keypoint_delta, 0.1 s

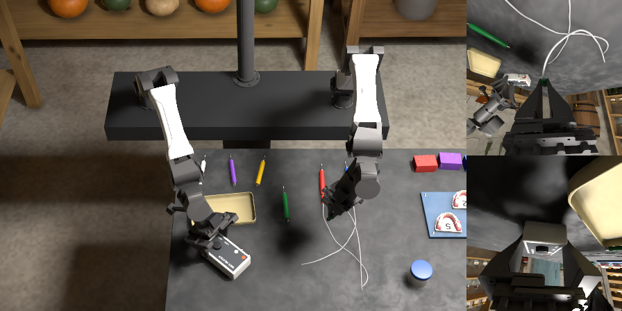R -85 1470 865, 47 79 -39, 65 0 76, 70. L 225 1365 892, -46 84 -30, 73 16 -67, 10. Camera 1496, -2 78 62, 100 2 0

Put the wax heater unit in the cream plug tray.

R500500500506499508493499493 L497504501491499510506502497
